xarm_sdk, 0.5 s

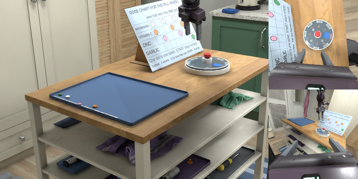R 356 -198 184, 9 97 -23, 96 -2 28, 110. L 479 274 172, 29 -10 -95, -74 -66 -16, 55. Base. Camera -1182 375 564, 93 9 -36, 8 -100 -4
right.set_servo_cartesian([356.2, -197.9, 183.9, 129.9, -68.8, 136.9])
right.set_gripper_position(850)
left.set_servo_cartesian([478.9, 274.0, 171.8, -170.5, -15.2, -50.9])
left.set_gripper_position(422)
base.move(0.0, 0.0, 0.0)

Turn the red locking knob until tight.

finish()
